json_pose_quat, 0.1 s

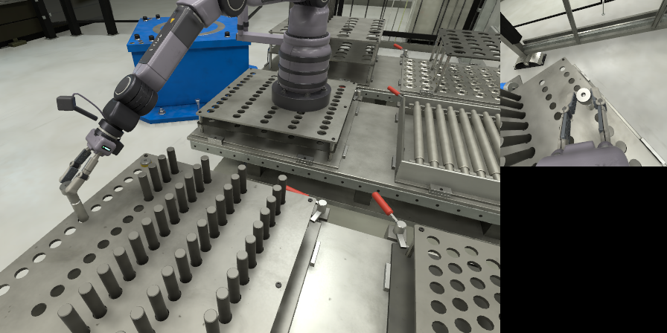R 718 -251 186, 72 -34 -61, -43 -90 0, 26. Camera 982 222 546, -73 -31 -61, -39 92 -1
{"arm": {"position": [0.718, -0.251, 0.186], "rotation": [0.097, 0.874, -0.198, 0.432], "gripper": 0.026}}

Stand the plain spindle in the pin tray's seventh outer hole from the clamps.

{"arm": {"position": [0.719, -0.250, 0.170], "rotation": [0.097, 0.874, -0.198, 0.433], "gripper": 0.016}}
